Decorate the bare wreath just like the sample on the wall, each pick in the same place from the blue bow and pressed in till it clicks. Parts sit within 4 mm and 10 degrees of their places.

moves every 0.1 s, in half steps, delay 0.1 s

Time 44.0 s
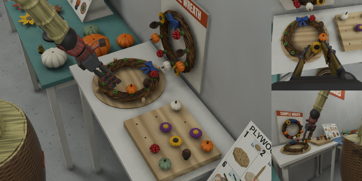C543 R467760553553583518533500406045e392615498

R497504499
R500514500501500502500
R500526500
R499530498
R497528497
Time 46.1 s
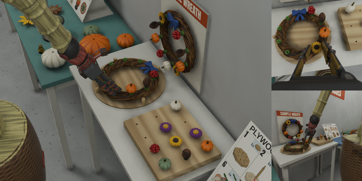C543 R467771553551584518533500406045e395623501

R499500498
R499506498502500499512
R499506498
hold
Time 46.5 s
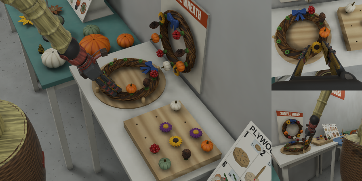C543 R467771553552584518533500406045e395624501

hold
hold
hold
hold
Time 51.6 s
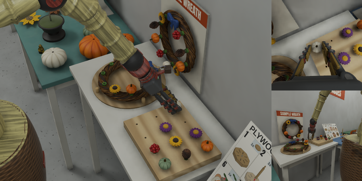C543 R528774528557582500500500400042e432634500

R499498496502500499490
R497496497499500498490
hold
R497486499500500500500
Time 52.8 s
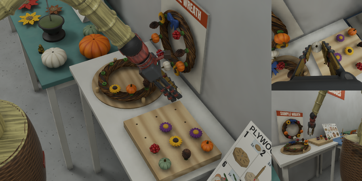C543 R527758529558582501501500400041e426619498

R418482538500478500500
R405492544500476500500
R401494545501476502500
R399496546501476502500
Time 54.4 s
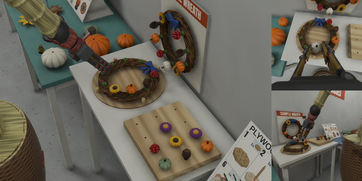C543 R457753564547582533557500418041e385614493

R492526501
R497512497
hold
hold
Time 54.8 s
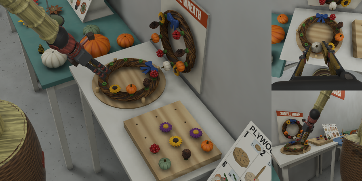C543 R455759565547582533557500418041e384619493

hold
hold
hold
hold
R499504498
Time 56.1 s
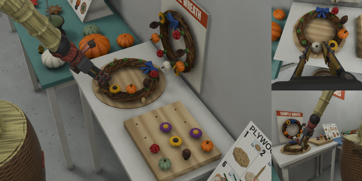C543 R455769565547582532558500418041e386627495

R499522496
R497520497e508518512
R497524497e513514519
R497516497
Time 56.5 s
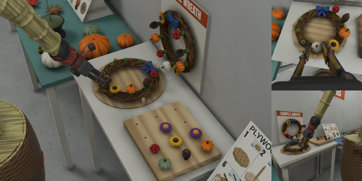C543 R455772565548581534558500418041e386630495

R497506497
R497494497
R497486497
R499484496
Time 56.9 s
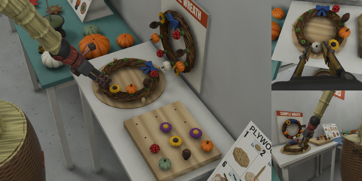C543 R455771565547582533558500418041e387629496

hold
hold
hold
hold
hold
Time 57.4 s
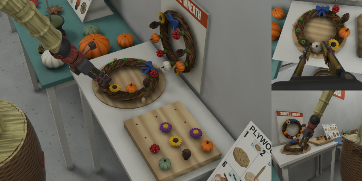C543 R455770565546583533558500418041e387627496

R497502499
R497506499501500497512
R497506499
hold
hold
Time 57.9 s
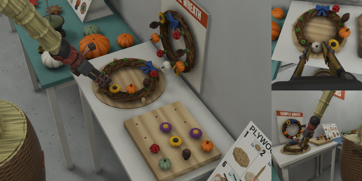C543 R455771566547582533558500418041e387629496

hold
R499498496
hold
hold
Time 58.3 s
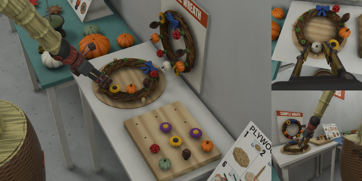C543 R455772566547582533558500418053e387629496

R499494498
R499484498
R499468496
R500444494
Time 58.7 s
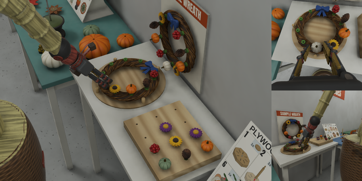C543 R455771565547582533558500418053e387628496

R505424490
R515430474500506500500
R525450454498512501500
R538476431498520501500
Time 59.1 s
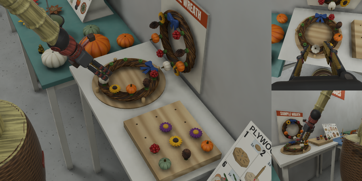C543 R457758563548582533557500418053e385617493

R550492414500528500500
R555502404500532500500
R553504400498530501500
R553504400498530501500
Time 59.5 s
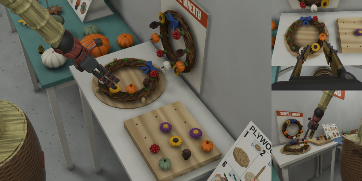C543 R465756550551582526544500410053e387614488

R555504400497530499500
R555504398499530498500
R555502398499530498500
R555502398497530499500
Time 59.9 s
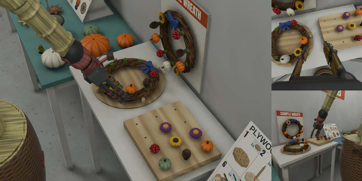C543 R477757527555583513523500403053e391614484

R555502400497530499500
R553506400498530501500
R553504400500530500500
R555502400499530498500
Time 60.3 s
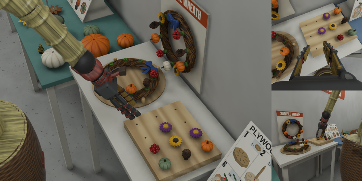C543 R489758506556583502502500400053e397615481

R553502400497530499500
R551502405497528499500
R546504415498526501500
R534502438497520499500
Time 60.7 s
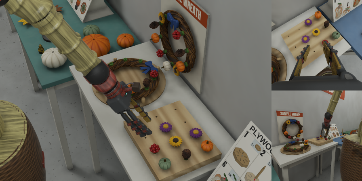C543 R499759489555583492485500401053e406616477

R520500460497512499500
R506496481499506498500
R499496492
hold
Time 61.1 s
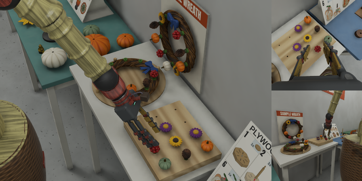C543 R505760477554583485473500404053e411616476

hold
hold
hold
hold
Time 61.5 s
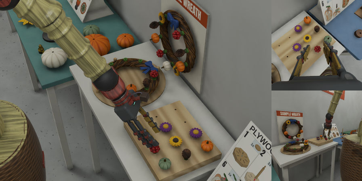C543 R505760477554583485473500404053e411617476

hold
hold
R499504496
R499514496
R496530495
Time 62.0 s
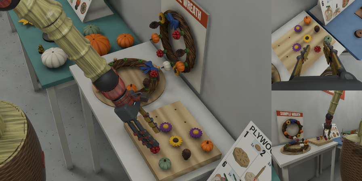C543 R505761477554583484473500404053e411617476

R496542495
R496548495
R499544496500500500500
R497532497
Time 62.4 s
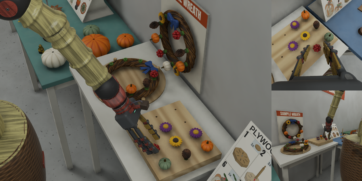C543 R505769476554583484473500404053e413624476

R497520497
R497508499
hold
hold
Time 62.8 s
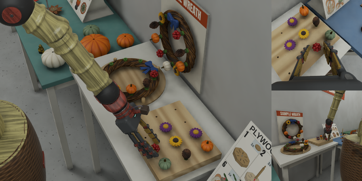C543 R505774476554583484473500404053e414629476

R497496497500500500460
R497496497500500500460
R499498498500500500460
R499498498
R499498498500500500460
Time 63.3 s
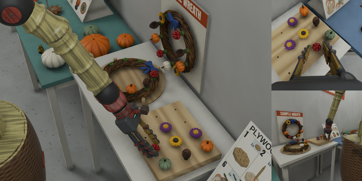C543 R505774476554583484473499404044e414629476

R497496499502500499460
hold
hold
R499496496
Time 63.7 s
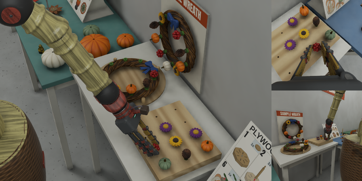C543 R505774476554583485473500404035e414629476

R499486498
R499476498
R497462499
R499448498
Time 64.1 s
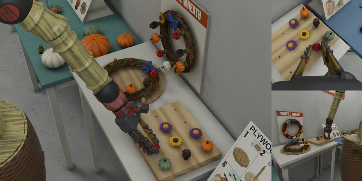C543 R505772476554583485473500404034e413627476

R500430500
R497420503
R490428520
R480446540498496501500
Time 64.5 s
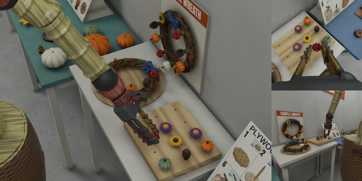C543 R505759477554583485473500404034e410616475

R467470566498490501500
R456486584501488502500
R449496595501486502500
R448496597500486500500
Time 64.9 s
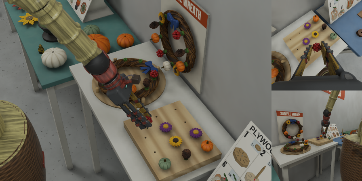C543 R498752492555583488478500402034e405609480

R450496597502486499500
R450494597503486501500
R450496597503486501500
R450498599503486501500
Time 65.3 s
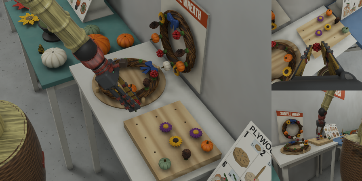C543 R487752513556583493488499401034e399608487

R450498599501486502500
R450496597501486502500
R450496597502486499500
R450494597502486499500
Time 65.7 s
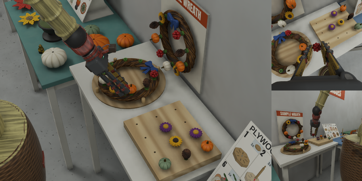C543 R477752533556583498497499400034e396608495

R448494597503486501500
R450496597501486502500
R450496599501486502500
R450496599503486501500
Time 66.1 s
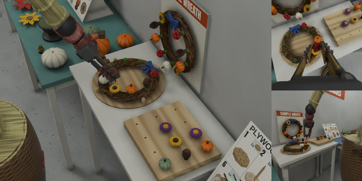C543 R467751554556583503506499400034e393608503

R450496597503486501500
R452496590502486499500
R460498576502486499500
R468506561503488501500
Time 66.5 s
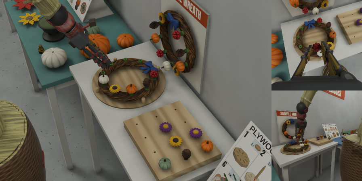C543 R457751574556583508516499401034e389610513

R478520541
R483532527
R491534511500498500500
R494526502
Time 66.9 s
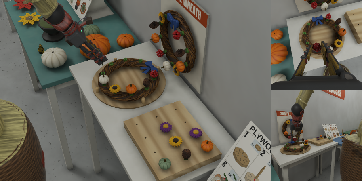C543 R453756583555583511520500402034e388613519

R497510499
hold
hold
hold
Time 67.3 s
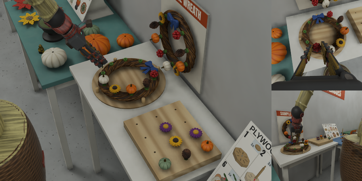C543 R453759583555583511520500402034e389616521

R499498498
hold
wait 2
R497504499
R497514499502500499500
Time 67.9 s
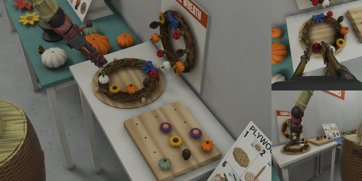C543 R453759583555583511520500402034e389616521

R498526501
R498530501
R497530499
R499524496
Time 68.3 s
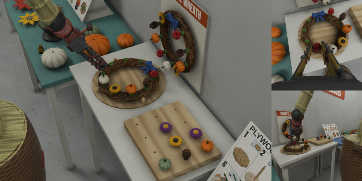C543 R453764584555583511520500402034e390620524

R499522496e509522520
R499522496e509520522
R499522498
R499522498
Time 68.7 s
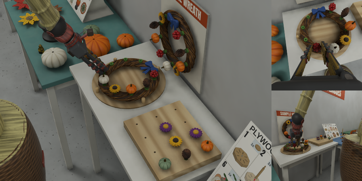C543 R453770584555583512520500402034e391624526

R497520497
R499522496
R499516496
R499506496
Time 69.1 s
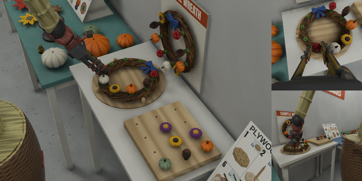C543 R453772584556582512520500402034e392626528

R499496496
R499486496
R499484496
R499486496500500500500
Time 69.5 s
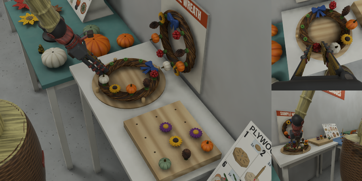C543 R453771584555583511520500402034e391625527

hold
hold
hold
R497500499
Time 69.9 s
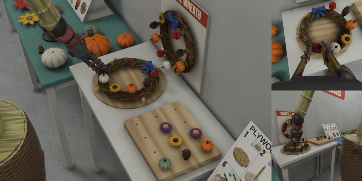C543 R453770584554583512520501402034e392624526

R497506499499500498512
hold
R499500496
hold
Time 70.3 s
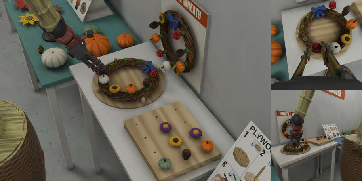C543 R453771584555583511520500402034e391625527

hold
hold
R499494498
R497484499
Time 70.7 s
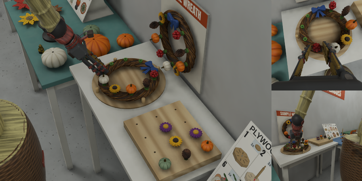C543 R453771584555583511520500402047e392625527

R499470496
R501446496
R507428489
R523428474502502499500
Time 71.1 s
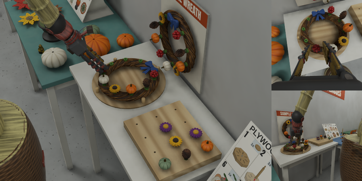C543 R453764583555583512520500402047e391621525

R541448453500504500512
R558472434500508500500
R570492424499508498500
R572502419499508498500
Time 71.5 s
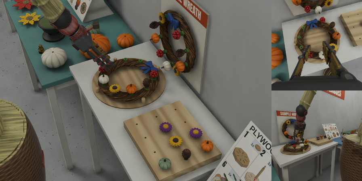C543 R462755573555583510517501401047e392613516

R572500419499508498500
R570498420499508498500
R570500420499508498500
R570500420499508498500
